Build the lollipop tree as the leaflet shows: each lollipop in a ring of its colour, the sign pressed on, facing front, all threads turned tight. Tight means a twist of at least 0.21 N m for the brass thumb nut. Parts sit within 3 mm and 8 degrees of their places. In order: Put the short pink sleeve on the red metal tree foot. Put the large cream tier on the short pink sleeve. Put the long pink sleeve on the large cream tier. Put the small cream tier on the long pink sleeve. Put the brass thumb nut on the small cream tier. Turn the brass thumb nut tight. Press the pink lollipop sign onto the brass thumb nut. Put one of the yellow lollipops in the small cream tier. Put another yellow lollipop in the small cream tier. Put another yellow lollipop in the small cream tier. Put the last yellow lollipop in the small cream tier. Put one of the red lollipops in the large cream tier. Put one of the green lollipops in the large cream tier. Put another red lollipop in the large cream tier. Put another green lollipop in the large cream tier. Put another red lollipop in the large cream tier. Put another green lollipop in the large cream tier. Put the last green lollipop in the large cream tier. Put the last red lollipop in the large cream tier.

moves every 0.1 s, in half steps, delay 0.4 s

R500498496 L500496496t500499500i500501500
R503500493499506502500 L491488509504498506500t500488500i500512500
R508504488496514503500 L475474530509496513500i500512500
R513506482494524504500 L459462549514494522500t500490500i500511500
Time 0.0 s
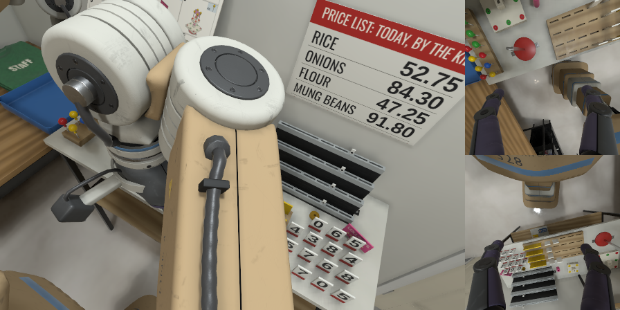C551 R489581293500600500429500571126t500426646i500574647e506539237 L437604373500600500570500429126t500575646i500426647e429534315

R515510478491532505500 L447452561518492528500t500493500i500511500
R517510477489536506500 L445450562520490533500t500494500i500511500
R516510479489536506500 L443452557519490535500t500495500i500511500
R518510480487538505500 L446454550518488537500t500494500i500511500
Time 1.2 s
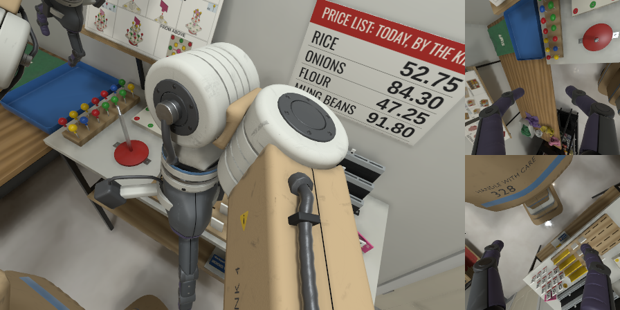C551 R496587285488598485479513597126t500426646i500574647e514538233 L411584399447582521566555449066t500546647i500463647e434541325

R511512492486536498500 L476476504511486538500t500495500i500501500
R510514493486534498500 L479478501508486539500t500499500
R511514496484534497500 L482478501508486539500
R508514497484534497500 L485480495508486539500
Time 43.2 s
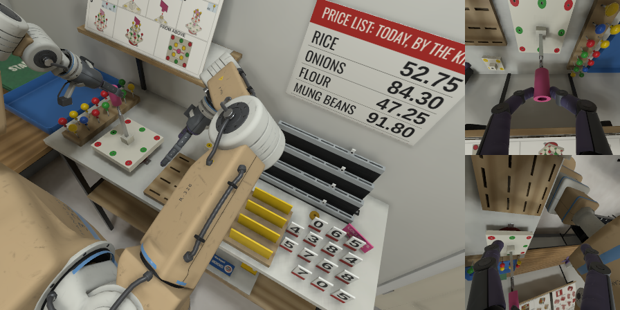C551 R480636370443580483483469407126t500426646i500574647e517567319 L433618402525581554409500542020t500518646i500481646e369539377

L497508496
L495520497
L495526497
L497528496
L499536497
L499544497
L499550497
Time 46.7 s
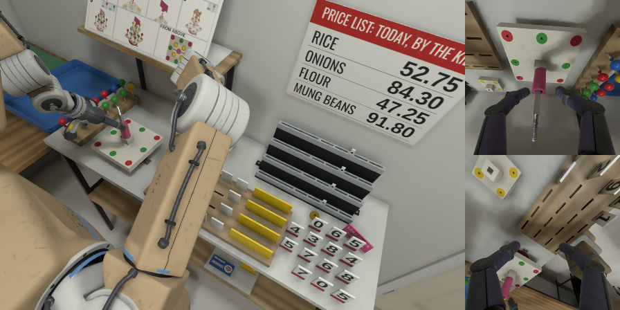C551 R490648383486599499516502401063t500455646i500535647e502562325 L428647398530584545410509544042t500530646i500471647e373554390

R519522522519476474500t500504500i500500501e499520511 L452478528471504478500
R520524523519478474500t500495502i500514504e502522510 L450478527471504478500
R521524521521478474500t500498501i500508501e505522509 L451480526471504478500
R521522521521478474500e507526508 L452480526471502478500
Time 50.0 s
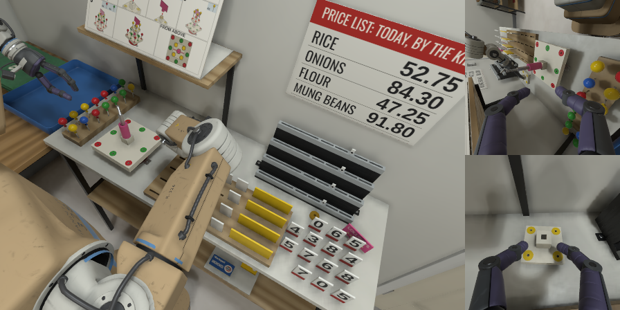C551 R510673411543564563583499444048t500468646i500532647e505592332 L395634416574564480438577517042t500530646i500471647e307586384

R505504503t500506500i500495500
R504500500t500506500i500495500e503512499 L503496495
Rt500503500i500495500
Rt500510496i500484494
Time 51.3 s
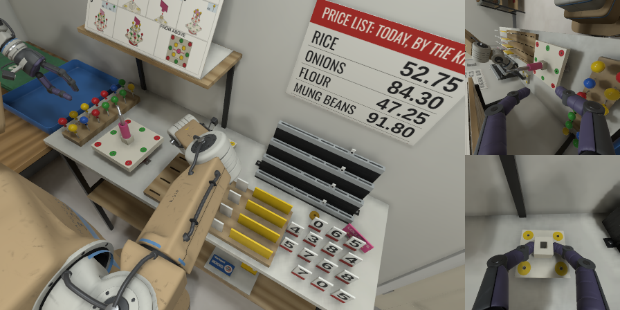C551 R514678416544564563583499444023t500482645i500521646e506599332 L395634416574564480438577517042t500530646i500471647e307586384

R438438482502462501500
R433438482502462501500
R433438482502462501500
R435440483502462501500
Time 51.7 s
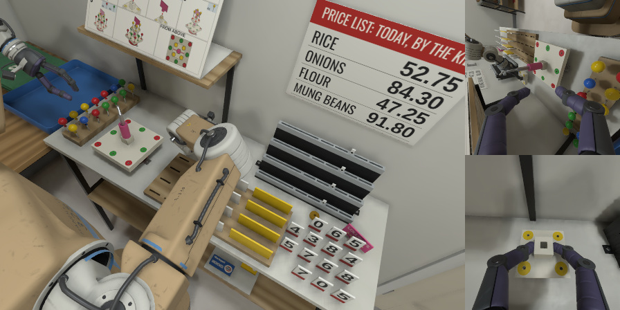C551 R509669414535564569589500455023t500482645i500521646e512590330 L395634416574564480438577517042t500530646i500471647e307586383

R437438484502462501500
R439438485500462500500
R437436484500460500500
R436436486500460500500
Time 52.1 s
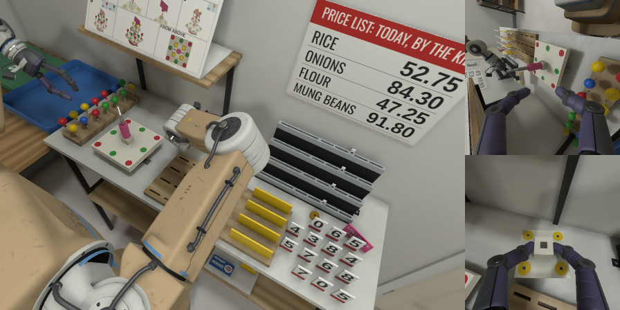C551 R495657412515563576598500480023t500482645i500521646e516579325 L395634416574564480438577517042t500530646i500471647e307586384

R440438487502462501500
R439438489501462503500
R441438490499462502500
R438434491499462502500
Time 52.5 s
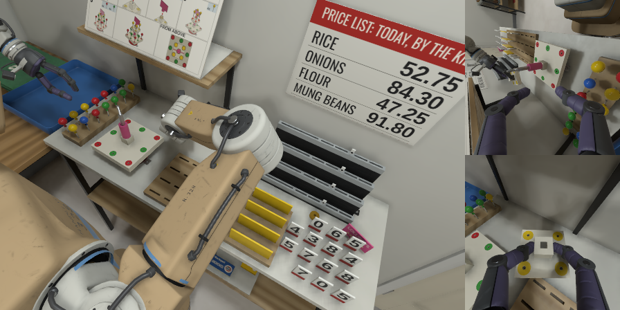C551 R481645409494563578600500507023t500482645i500521646e519571320 L395634416574564480438577517042t500530646i500471647e307586384

R438436491500462500500
R438440491500462500500
R439448489500462500500
R435458488500462500500
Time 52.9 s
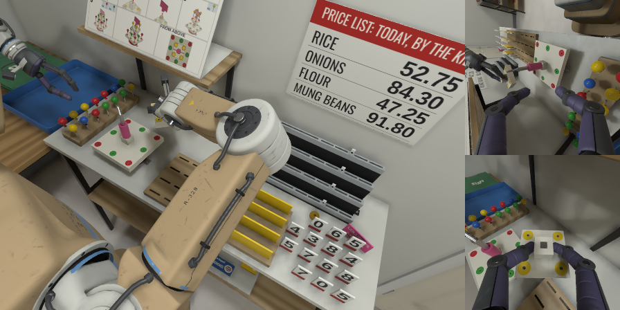C551 R467632407473562573594501534023t500482645i500521646e520565317 L395634416574564480438577517042t500530646i500471647e307586384

R433470487500462500500
R435484488500466500500
R442494488501468498500
R454502490501474498500
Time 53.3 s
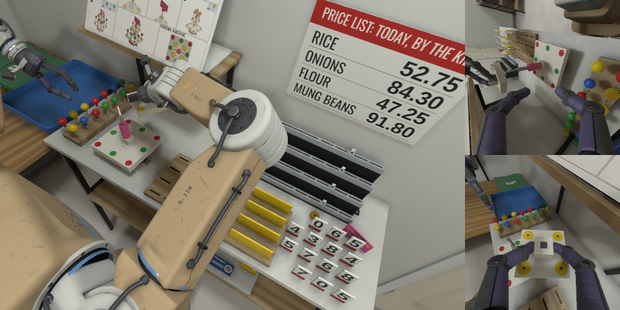C551 R454621406455563563582501558023t500482645i500521646e517562316 L395634416574564480438577517042t500530646i500471647e307586384

R467506489501482498500
R482506492500490500500
R490504493500494500500
R495502496500496500500
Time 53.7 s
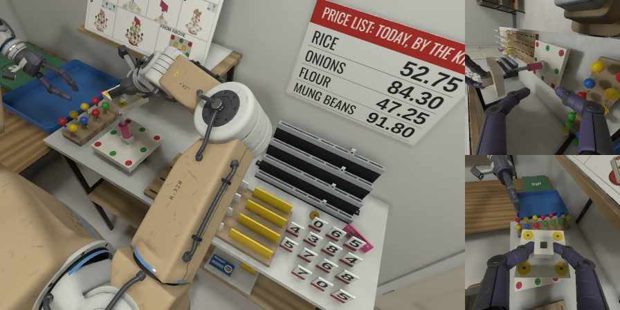C551 R440617404441564550565500576023t500482645i500521646e511562320 L395634416574564480438577517042t500530646i500471647e307586384

hold
hold
hold
hold
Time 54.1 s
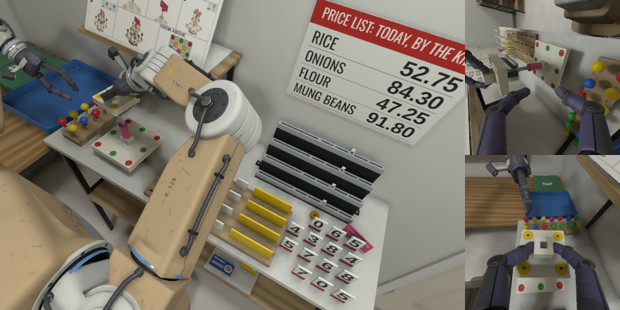C551 R435619403437564544557500582023t500482645i500521646e509563322 L395634416574564480438576517042t500530646i500471647e307586384

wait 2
R502506492501502498500
R501514489504504497500
R501520489
R501522494
R502530496
R502536496
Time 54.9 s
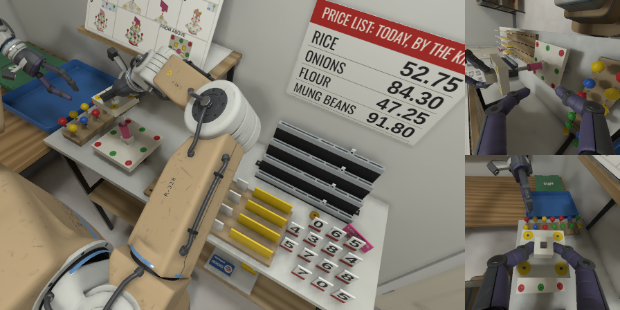C551 R435620403437564544557499582023t500482645i500521646e509564323 L395634416574564480438577517042t500530646i500471647e307586384

R500540496
R500542496
R500542496e494522513
R502538496
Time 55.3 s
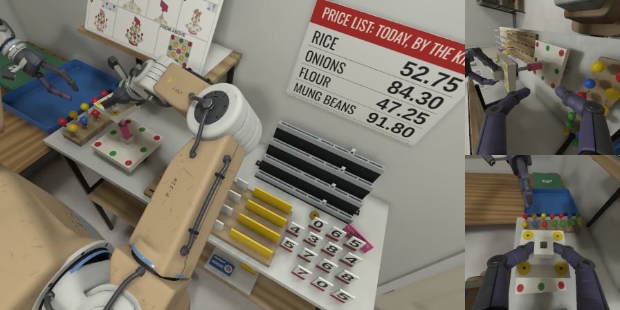C551 R435625402438564546558498581023t500482645i500521646e509566323 L395634416574564480438577517042t500530646i500471647e307586384

R502530496
R499522497
R499518497
R499512497t500527487
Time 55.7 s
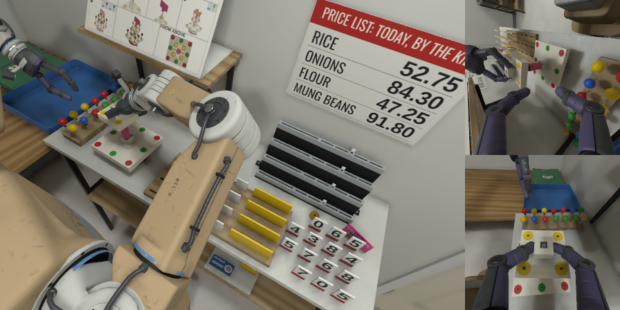C551 R434634402438564545558498582023t500482645i500521646e510570325 L395634416574564480438576517042t500530646i500471647e307586384

hold
hold
hold
Rt500514495i500476491 L501490478
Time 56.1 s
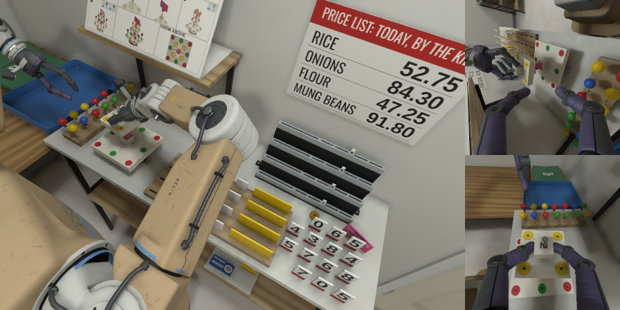C551 R435640402438564545558498582023t500482645i500521646e509573327 L395634416574564480438576517042t500530646i500471647e307586384

Rt500500501i500499500 L504484458
R500498496t500498500i500502500 L504478444
Rt500496500i500504500 L504478440
Rt500491500i500507500 L503480451
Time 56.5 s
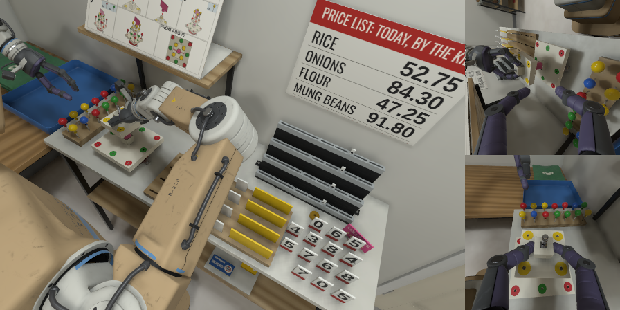C551 R435641402438564546558498582023t500482645i500521646e509574327 L395634416574564480438576516042t500530646i500471647e307586384

R502496496t500490500i500508500 L504486462
R514484489t500494500i500504500 L503490475
R524470482 L504492482
R520454485
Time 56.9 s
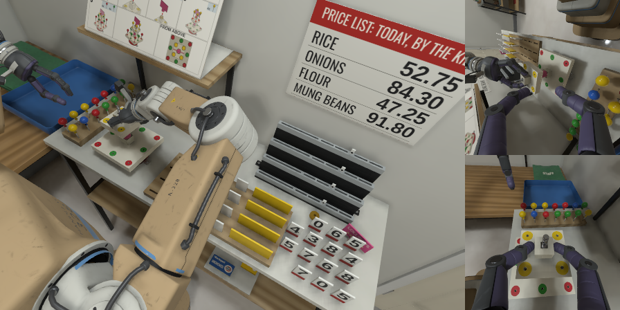C551 R434641402438564545558498582031t500478646i500525647e509574327 L395630405574564481438576517042t500530646i500471647e303589379

R508440493
R494426504 L499496497
R487416509
R486426507
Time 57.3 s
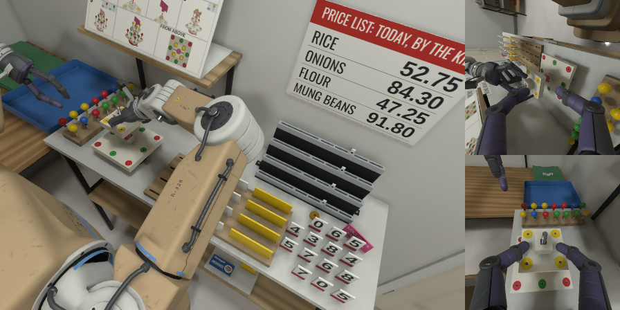C551 R437637400438564546558498581044t500470646i500531647e512572325 L396629401574564480438576517042t500530646i500471647e301590378

R489444504 L502498496502500501500
R496464503
R497476501
hold
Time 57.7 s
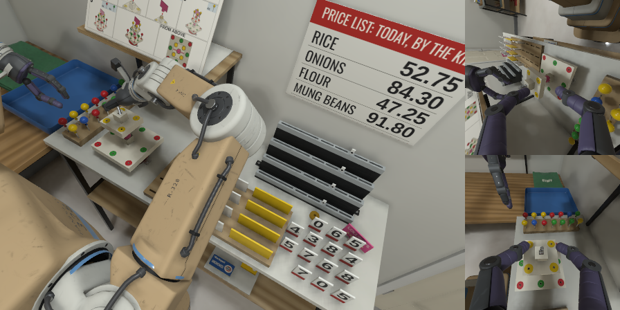C551 R436622401438564546558498582044t500470646i500530647e511564322 L396628401574564480438577516042t500530646i500471647e301591377

hold
R502498496
hold
hold
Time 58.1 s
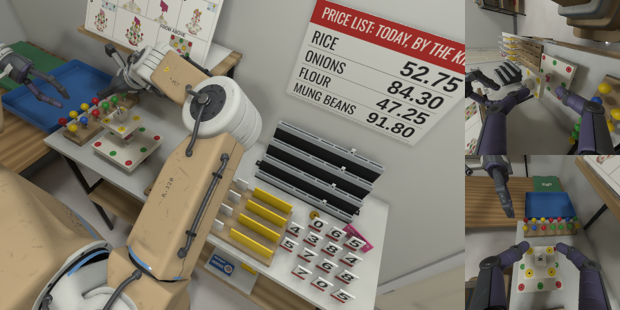C551 R435616402438564546558498581044t500470646i500530647e508561321 L396629401574565480438576517042t500530646i500471647e301590378

B500497500
B500491500
B500483501
B500476501
B500470501
B500464500
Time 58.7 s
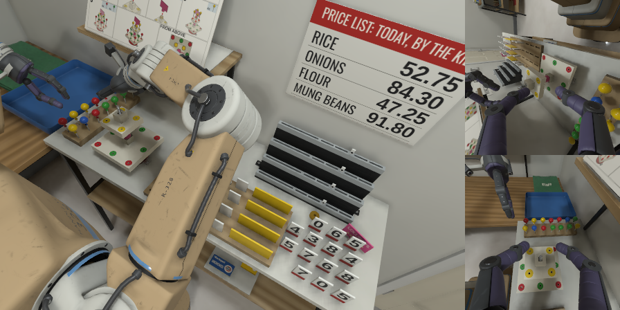C551 R435616402438564546558498582044t500470646i500530647e508561321 L396629401574565480438576517042t500530646i500471647e301590377

B500457501
B500452501
B500447501
B500440501
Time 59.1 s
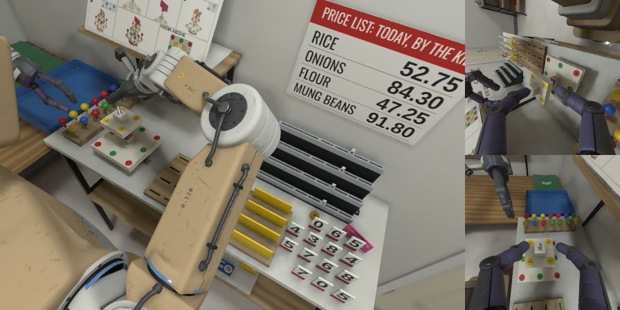C551 R443616398438564545558498582044t500470646i500530647e517561317 L404628396574565481437576517042t500530646i500471647e309590373

B501436501
B501433501
B500431501
B500428502
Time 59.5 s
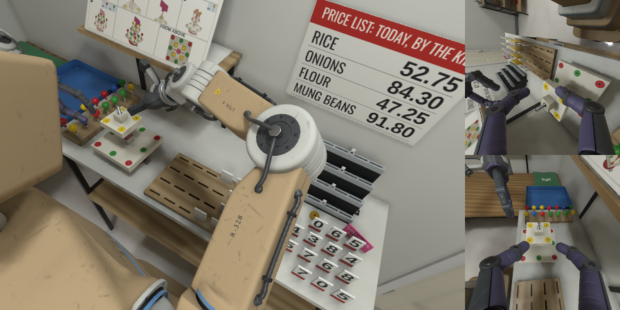C551 R459616389438564545558498582044t500470646i500530647e533561307 L420629387574565481438576517042t500530646i500471647e325590363

B500424502
B500422502
B500424501
B501423501
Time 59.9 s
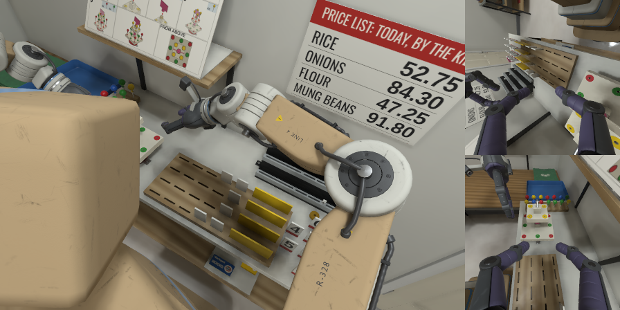C551 R483616375438564545557498582044t500470646i500530647e557561295 L444629373574565481437576517042t500530646i500471647e349590350

B501423502
B500424502
B500427502
B500429501
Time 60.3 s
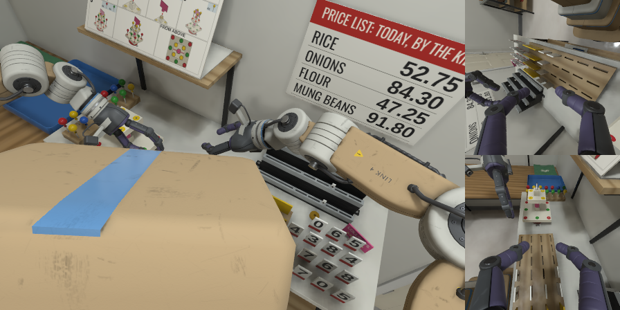C551 R510616360438564545557498582044t500470646i500530647e584561280 L471628358574565481437576516042t500530646i500471647e376590334

B500434501
B500435501
B500441501
B500445501
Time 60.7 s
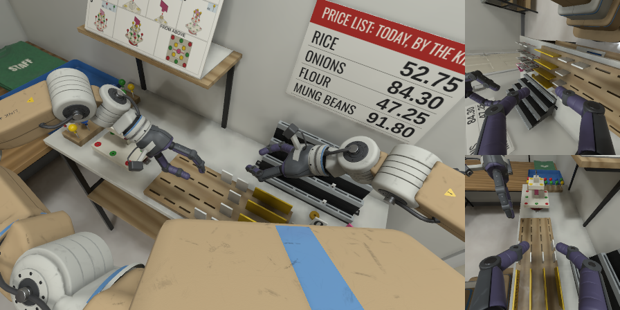C551 R536616346438564544556498583044t500470646i500530647e611561266 L498629343574565482437576516042t500530646i500471647e403590318

B500450501
B501456501
B501464501
B500470501
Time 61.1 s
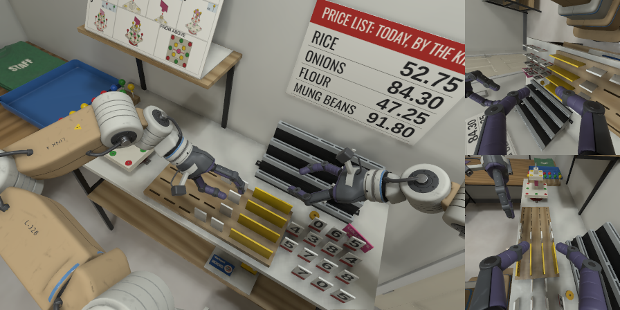C551 R559616333437564544556498583044t500470646i500530647e634561254 L521629331574565482437576516042t500530646i500471647e426590306

B500476501
B500483500
B500490500
hold
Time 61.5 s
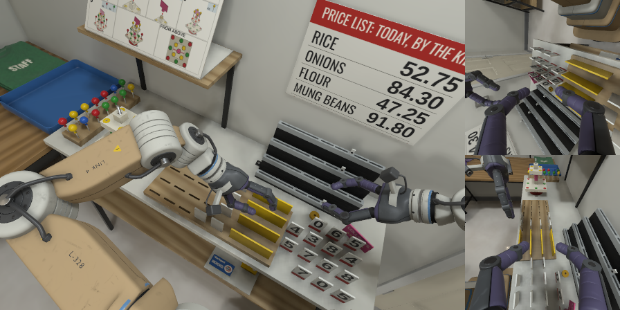C551 R576616325437564544556498583044t500470646i500530647e650561246 L537628322574565482437576516042t500530646i500471647e442590297

hold
hold
hold
hold
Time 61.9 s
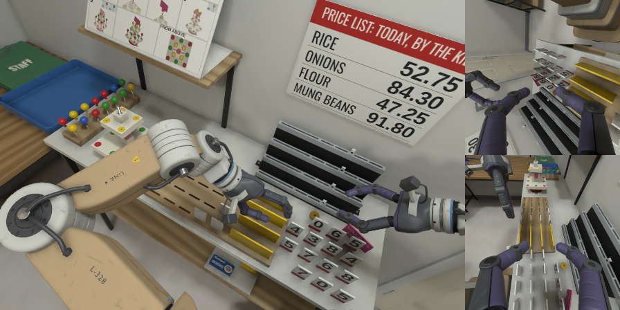C551 R582616321437564544556498583044t500470646i500530647e657561242 L544629318574565482437576516042t500530646i500471647e449591293

hold
hold
hold
R520518494498504499500t500509500i500490500 L519512507506500507500t500503500i500496500
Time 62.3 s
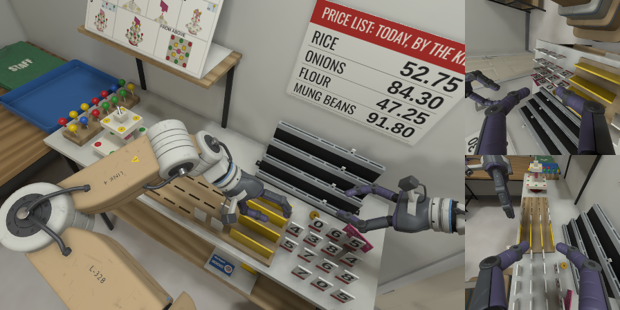C551 R582616321437564544556498583044t500470646i500530647e657561242 L543629319574565482437576515042t500530646i500471647e449590293

R544540490495508496500t500511500i500488500 L540528519510502516500
R565560488494512495500t500511500i500488500 L562542529513504524500t500503500
R574572488493514492500t500507498i500488496 L574550536515504529500
R577578485493516492500t500503500i500496500 L576554540517504530500
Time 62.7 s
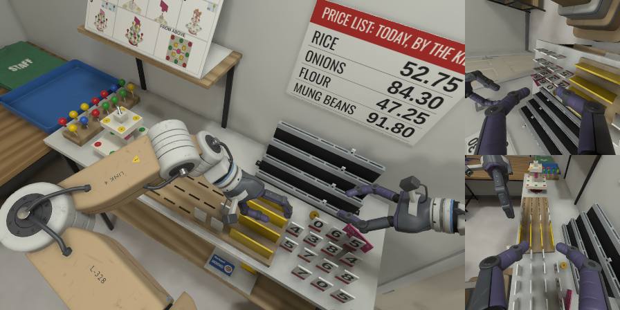C551 R582616321437564544556498583043t500470646i500530647e657561242 L543629319574565483437576516042t500530646i500471647e449590293

R577578485493516492500t500508497i500487495 L576556540519502531500
R577578485493516492500t500498501i500502501 L577556538519502531500e632460557
R577576487493514492500t500498501 L575556537519502531500
R579578486491514491500i500506503 L578556541521504532500
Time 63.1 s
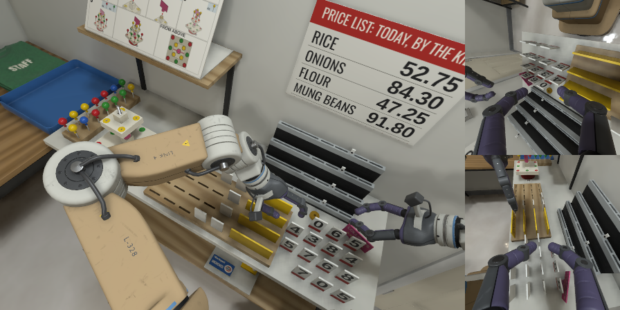C551 R596630319444569546563499578015t500483645i500515645e664564241 L556639326561578487425562524049t500533646i500468647e462581304

R577578485490516493500 L576558540519504531500
R575576486493516492500 L577558538519504531500
R568570487493514492500 L574558536520504529500
R553556491494512493500 L567558531520504529500
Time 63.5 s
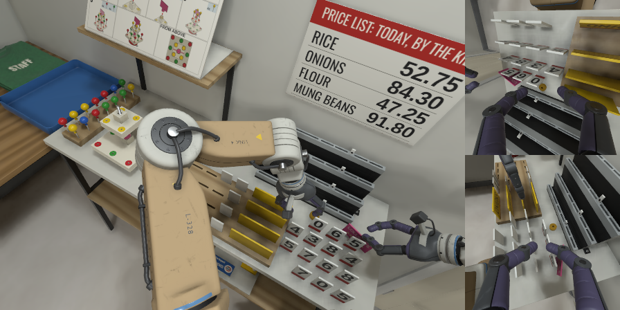C551 R612647317453574548571500570015t500483645i500515645e671570239 L571652334542591496415541533049t500533646i500467647e488573316

R537542495495510496500 L559560525519504526500
R519526498 L542548513515502520500
R506514501499502497500 L525536507511502514500
R500506500499502497500 L512522503507500508500e545532484
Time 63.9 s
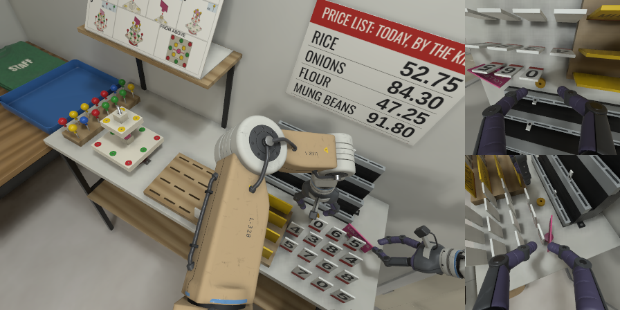C551 R627663315462579547578500563017t500483646i500516647e676576238 L586664343522597506410518540049t500533646i500467647e519574318

R498502499 L504514502505500504500e523528493
Le512520497
L498502499
hold
